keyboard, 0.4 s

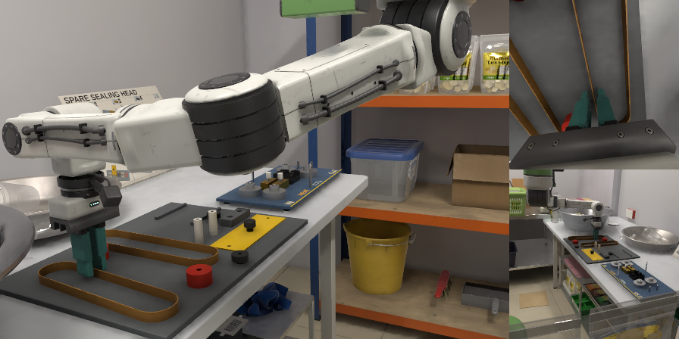R -277 318 724, 0 100 0, -55 0 -84, 16. Base. Camera 348, -1 23 97, 100 4 0

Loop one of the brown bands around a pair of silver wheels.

> x16
